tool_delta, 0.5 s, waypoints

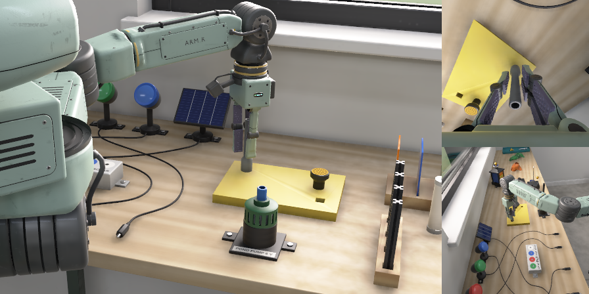R 64 504 1169, 0 100 0, -34 0 94, 24. Base. Camera 576, 1 40 92, 100 -2 0

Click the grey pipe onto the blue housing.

R500500500500500500482 B500500500
